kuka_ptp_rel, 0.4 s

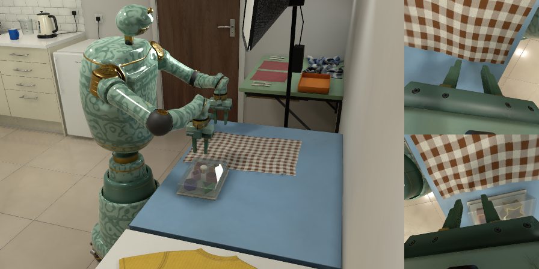R joints 81 30 -93 111 105 -103 26, 413 -96 849, -1 -1 -100, 100 -4 -1, 38. L joints 45 44 -46 115 105 -132 7, 428 235 848, 1 1 -100, -100 5 -1, 41. Torso joints 299. Base. Camera 830 -1545 1638, -25 87 -43, 96 26 -2

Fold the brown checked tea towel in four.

R: PTP_REL {A1 0.11, A2 -3.01, A3 2.83, A4 -12.76, A5 1.60, A6 0.14, A7 -10.23}
L: PTP_REL {A1 4.77, A2 -6.86, A3 1.27, A4 -13.31, A5 -2.02, A6 -1.06, A7 -7.08}
